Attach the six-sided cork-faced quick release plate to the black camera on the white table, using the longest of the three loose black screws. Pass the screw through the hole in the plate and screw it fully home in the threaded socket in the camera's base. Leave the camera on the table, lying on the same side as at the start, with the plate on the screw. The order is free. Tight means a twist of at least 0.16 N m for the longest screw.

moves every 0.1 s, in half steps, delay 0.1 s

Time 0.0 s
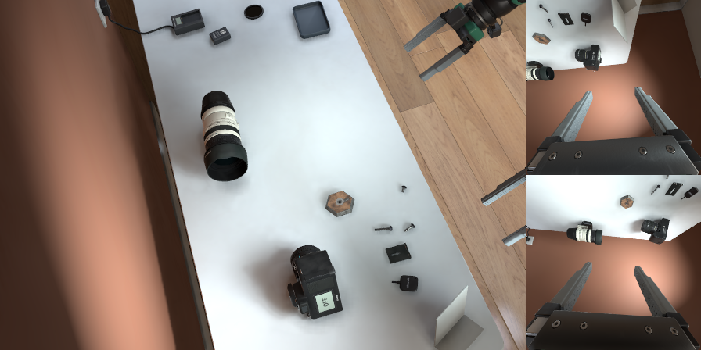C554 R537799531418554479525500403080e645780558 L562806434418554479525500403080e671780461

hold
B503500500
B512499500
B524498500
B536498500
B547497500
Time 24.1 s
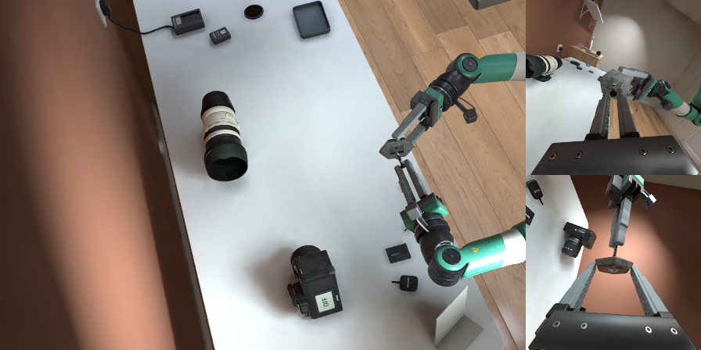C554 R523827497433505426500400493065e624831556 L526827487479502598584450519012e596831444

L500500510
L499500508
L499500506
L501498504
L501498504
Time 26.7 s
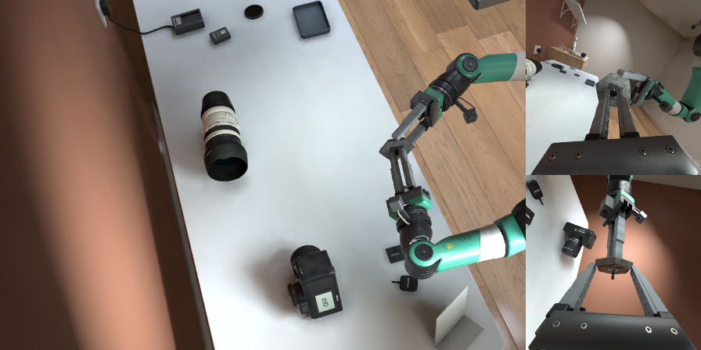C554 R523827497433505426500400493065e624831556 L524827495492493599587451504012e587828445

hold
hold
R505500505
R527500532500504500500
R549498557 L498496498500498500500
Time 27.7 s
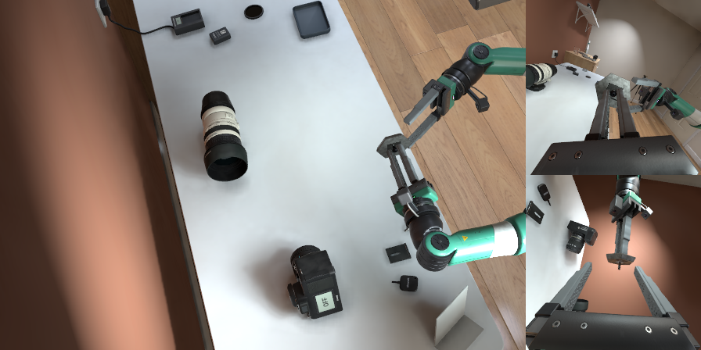C554 R530826505431505428500400493080e634827549 L523822494476498597585452520012e593830446

R484508486522496511500 L476468463518442471500
R477512479530494514500 L475480457527442464500
R472514474535494515460 L474490451532444459500
R458520460541494518460 L474500447540444456500
R441524442548494523460 L474508445546446455500
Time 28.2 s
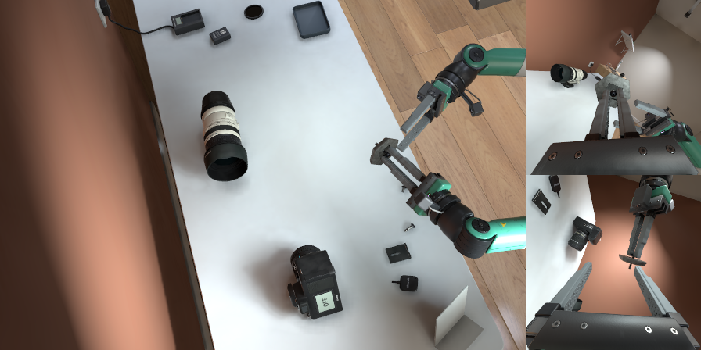C554 R527828502432511427507403478080e630829552 L518817486441497581560431541012e609835450

R424528425555492526460 L473518441550448456500
R410528411557490528460 L473526439554448457500
R402528402557490528460 L472534435558448459500
R398530398557488528462 L474542433563450460500
R397532396557486528500 L473550429565450464500
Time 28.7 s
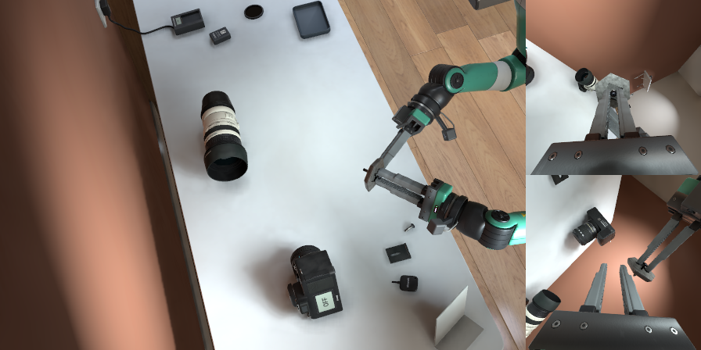C554 R511834487434526430525420446016e608835555 L512821475415496553522406527012e622836454

R397534396557484528500 L475558427568450467500
R399536396556482526500 L475568425569448471500
R399538396558480526500 L476574423567448478500
R400540398560476523500 L476584421554444486500
R400542400562474523500 L476594419540442494500
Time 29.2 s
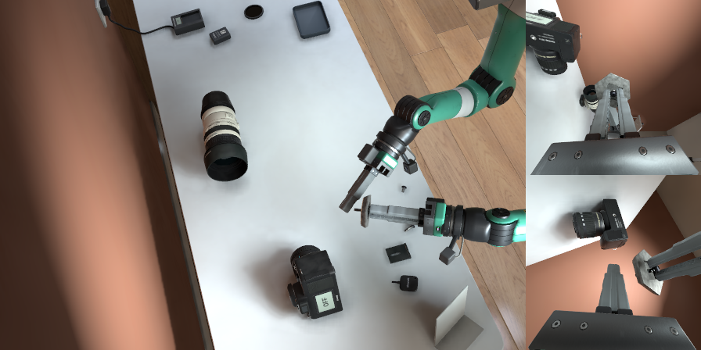C554 R491841467435540435544451425000e582834541 L507834461402499520498401485012e628836455

R405544405562472523500 L478604424526440498500
R414546412562468523500 L483612430518442501500
R433544431558470520500 L490608445518452501500
R455540454549472517500 L494592460518464501500
R474528478534480509500 L499560478516478502500
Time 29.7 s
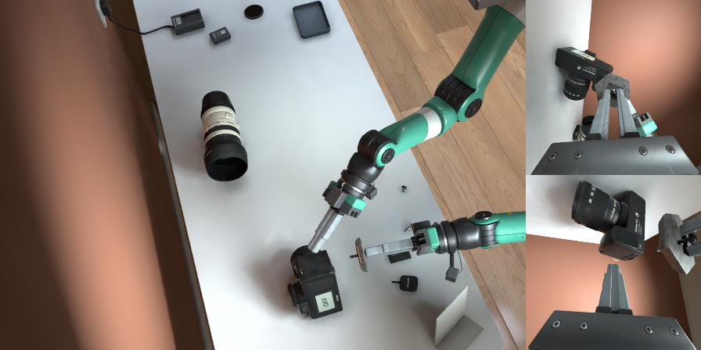C554 R474849450440556442564489424000e561822523 L502854448401499483506405468012e623836454

R489518492
R495508497508496501500
hold
hold
hold
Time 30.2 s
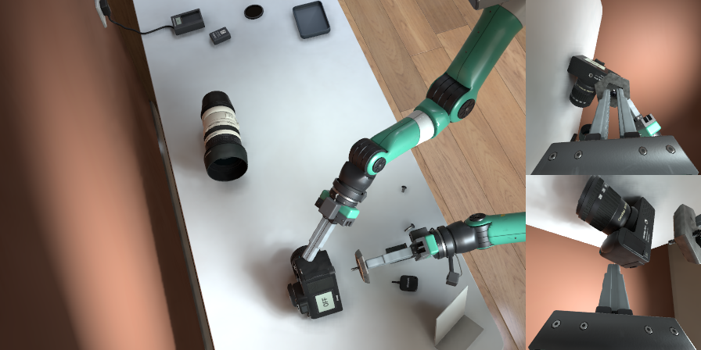C554 R471852448442560445569500427000e556816519 L502859446403500476509407463012e619836454

hold
R500512500500498500500 L496522499498498500500
R500522500500496500500 L491544497498498502500
R500526502500494500500 L484562498498498502500
R500520502 L479566497498498502500
R502514502 L471562494
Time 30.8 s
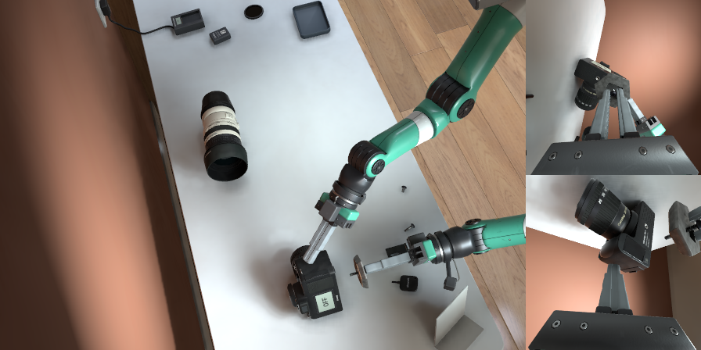C554 R472855448443560444570500429000e555816519 L501866445403499475510407464012e614836455

L467554493498498500500
L467538493500498500500
R502510500502500500500 L471524494500498500500
L479512495
L485506496
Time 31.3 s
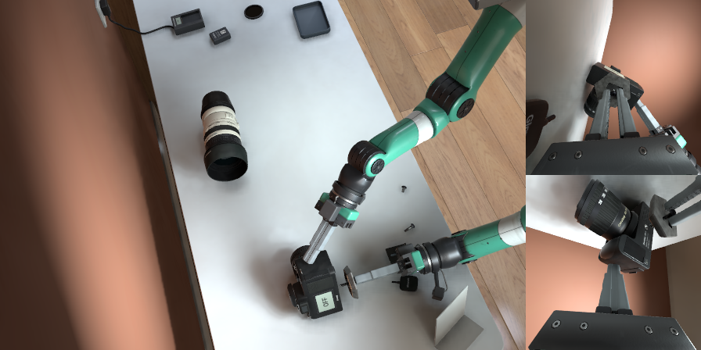C554 R472855448443559443571500429000e556816520 L495874444403498474511407465012e598833456

L489502496
L493500497491500497500
L496500499456500488500
L496500499413500475500
L496500499378500466500
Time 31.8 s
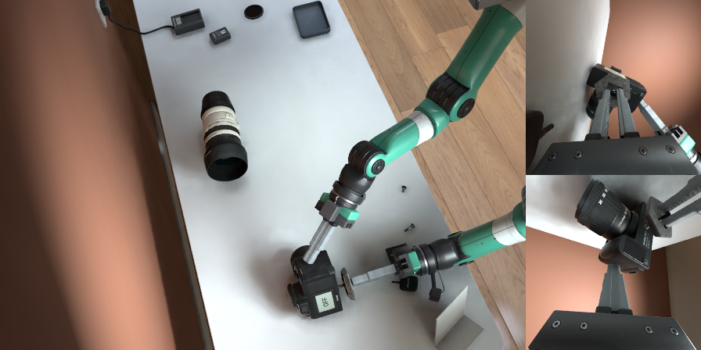C554 R472855448443559443570500429000e556816520 L494875444403498474509404475012e593831457

L496500499359500461500
L496502499352500458500
L496500499350498458500
L496500499348498458500
L496500499348500458500
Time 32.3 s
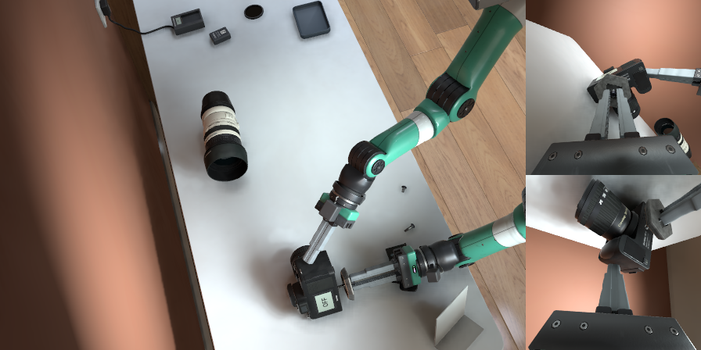C554 R471855448443559443570500429000e556816520 L493875444403498476486423562012e593831456

L498500498348500456500
L498500498348500456500
L498500498348498456500
L498500498348500458500
L498500500348500458500
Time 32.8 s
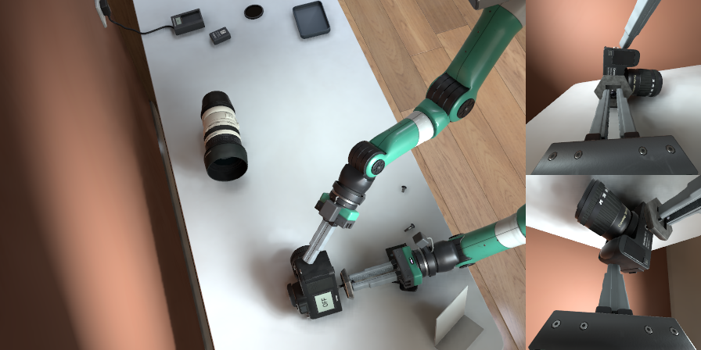C554 R471855448443559443570500429000e556816520 L493875444403500476477516596012e596832456

L498500500348500456500
L498500500348498456500
L498500500348500456500
L498500500348500456500
L498500500356500459500
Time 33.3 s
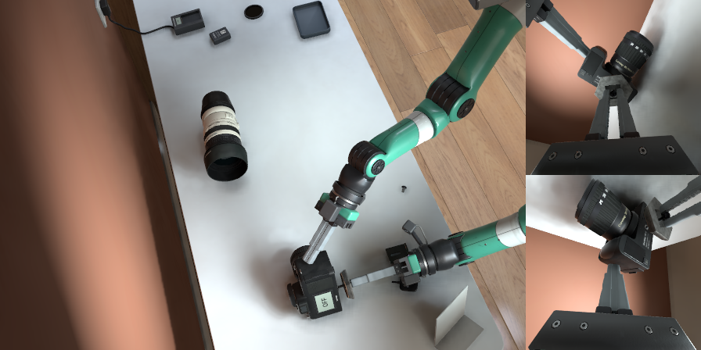C554 R471855448443559443570500429000e556816520 L493875443403501475492593535012e597832456

L498500500392500470500
hold
L498500500470500490500
hold
hold
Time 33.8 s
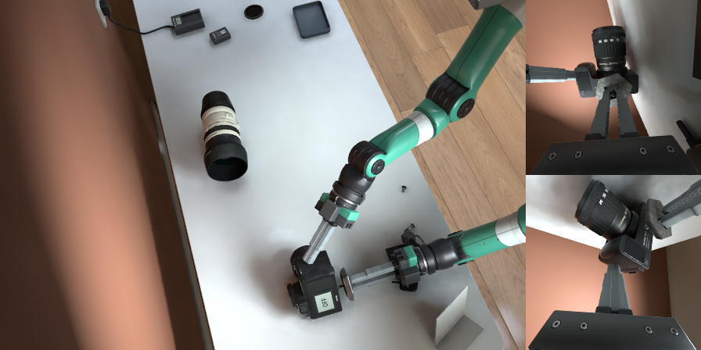C554 R471855448443559443570500429000e556816520 L493875443403501474507598479012e596832456

hold
hold
L498500500500500500510
L498500500500500500506
hold
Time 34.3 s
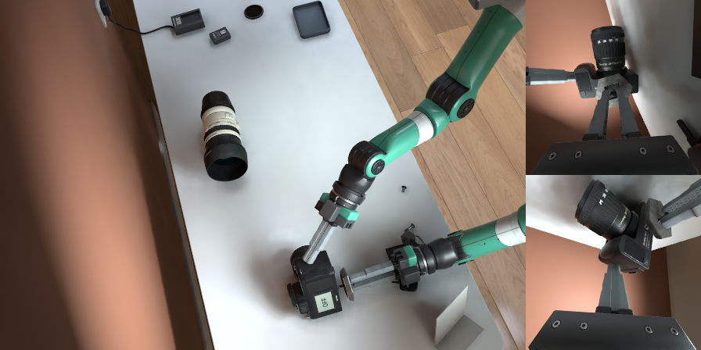C554 R471855448443559443570500429000e556816520 L493875444403501474507597478022e597832456

hold
L500502500508500501500
L500500500545502513500
L500500500587502527500
L500500500621500538500
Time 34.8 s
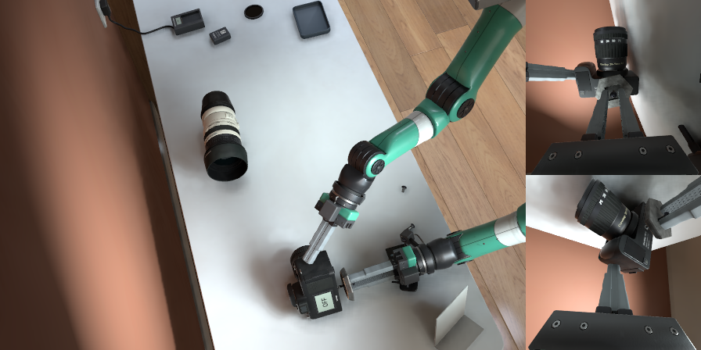C554 R471855448443559443570500429000e556816520 L493875444403501474504599489018e596832456

L500500500640500542500
L500500502646500543500
L502502500650500542500
L502502500650500542500
L502500500650500542500
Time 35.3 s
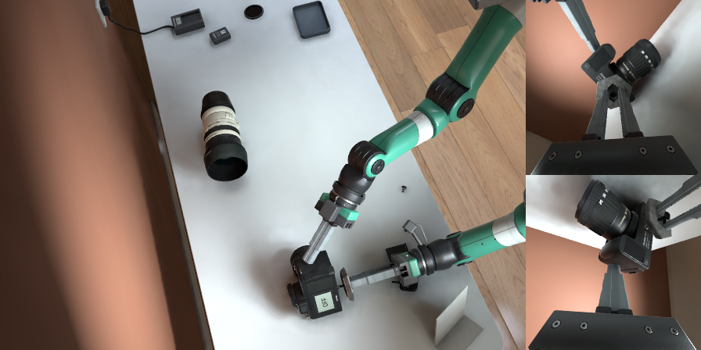C554 R471855448443559443571500429000e556816520 L493875444403500475481566572018e594831456

L500500500650500542500
L500500500650502542500
L500500500650502542500
L502500500650500542500
L502500500652500542500
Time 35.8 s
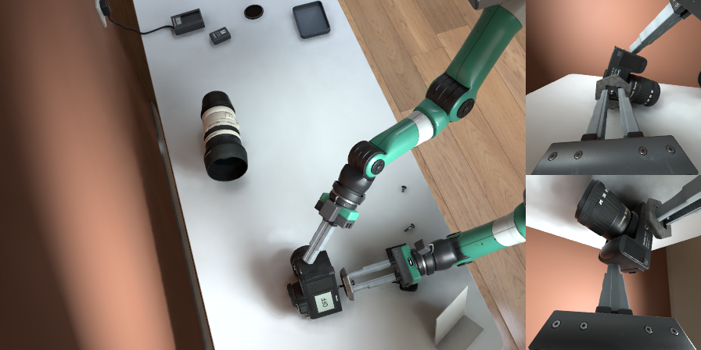C554 R471855448443559443571500429000e556816520 L492875444403499475476469592018e594831456

L502502500652500542500
L502500500652500542500
L500500500650500542500
L500500500650500542500
L500500500644500541500
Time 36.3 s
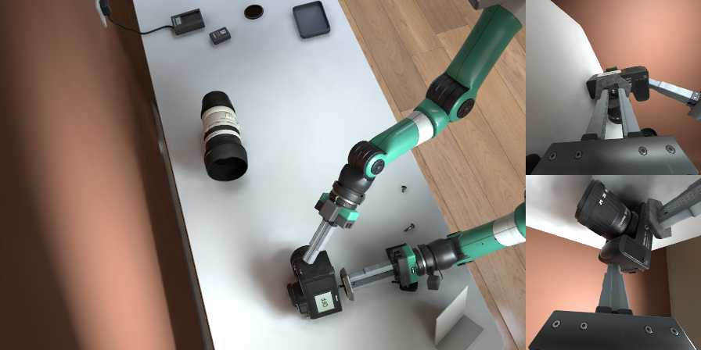C554 R471855448443559443571500429000e556816520 L493875444403500475495402520018e595831456

L502500500606500531500
L502500500563500517482
hold
hold
hold
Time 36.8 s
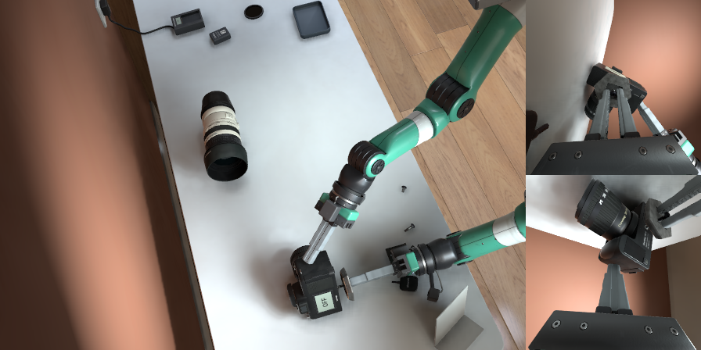C554 R471855448443559443571500429000e556816520 L493875444403500474509407465012e595831456

L500502498494500499500
L500502498456500488500
L500502498411500475500
L500502498377500464500
L500500498359500461500
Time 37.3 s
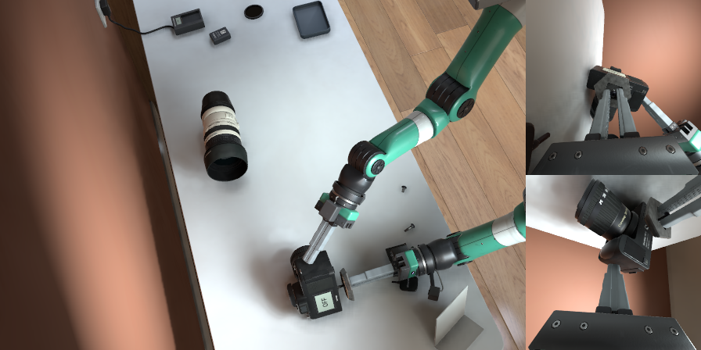C554 R471855448443559443571500429000e556816520 L493875444403499475503401489012e594831456

L500500498352500460500
L500500498350500458500
L500500498350498458500
L500498498350498458500
L500498498350498458500
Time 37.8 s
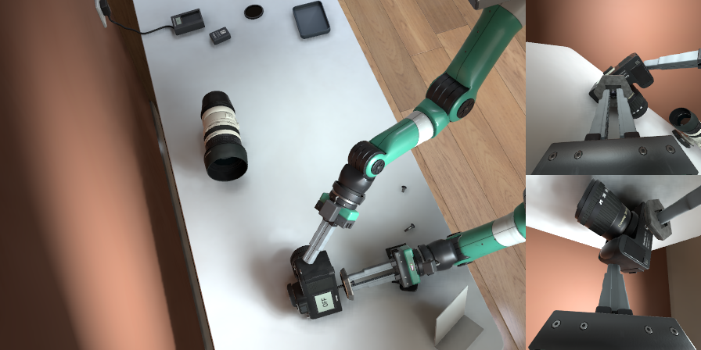C554 R471855448443559443571500429000e556816520 L493875444403500475480438576012e594831456

L500498500350500458500
L500498500348500458500
L500498500348500458500
L500498502348500458500
L500498502350500458500
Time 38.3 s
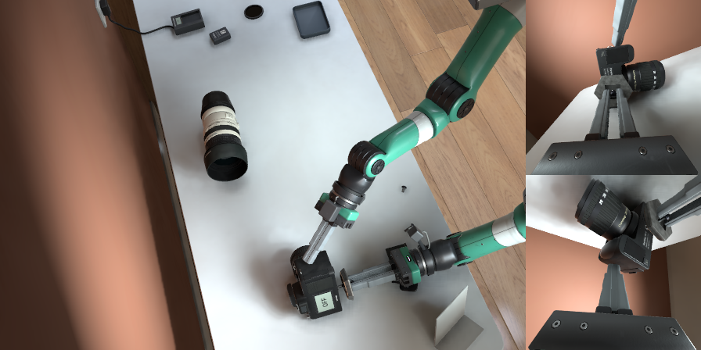C554 R471855448443559443570500429000e556816520 L493875443403500474476537590012e594831456

L498498502350500458500
L498498502350502458500
L499498504348502458500
L499498504356502459500
L499500504392500470500
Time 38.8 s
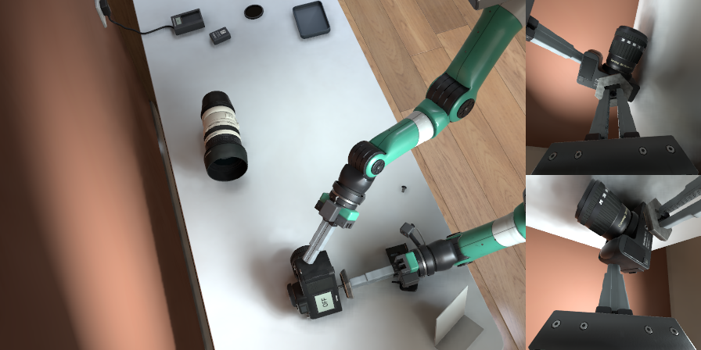C554 R471855448443559443571500429000e556816520 L493875443403500474496599515012e594831456

hold
hold
hold
L499500504498502498500
hold
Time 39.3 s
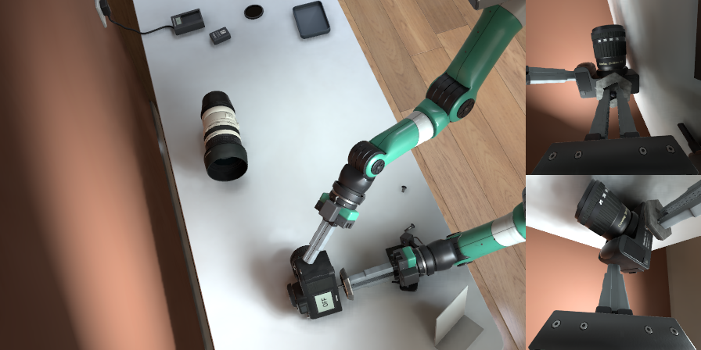C554 R471855448443559443571500429000e556816520 L493875443403499474505597478012e594831456

hold
hold
L499502504500502500510
L499502504500502500506
hold
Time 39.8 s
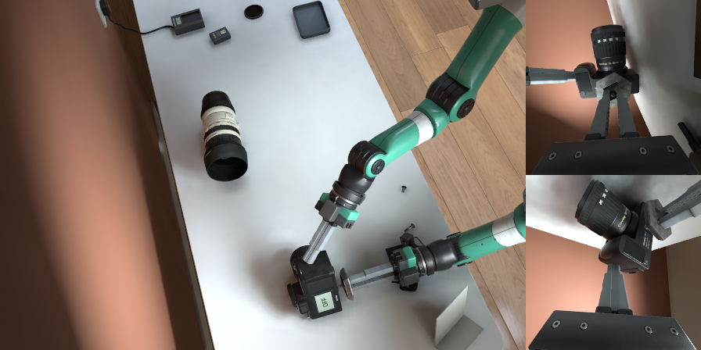C554 R471855448443559443571500429000e556816520 L493875443403499474505597477014e594831456

hold
L502500498504500499500
L502500498538500508500
L502500498580500522500
L502502500618500533500
